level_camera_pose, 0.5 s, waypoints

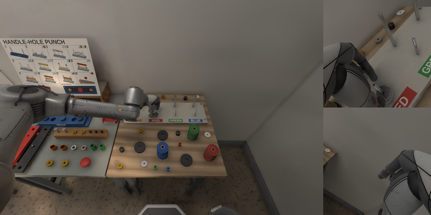R 514 197 302, 0 100 0, 0 0 100, 71, tips 9 -10 133, 17 108 136, 6 47 80, -11 44 72. L -36 597 499, 11 99 -5, -42 0 -91, 17, tips 16 -27 123, 17 -74 124, 7 -47 80, -11 -44 71. Base. Head 0 48. Camera 650, 0 74 67, 100 0 0
R629549326500600500500500600071t500500500i500500500m500500500r500500500 L491649375511599495458500409017t500500500i500500500m500500500r500500500 B500500500 E500500

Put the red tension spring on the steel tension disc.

R629549325500600500500500600071i500505499m500499501 L499644364511599496464500407012t500498500i500503500m500499500r500500501
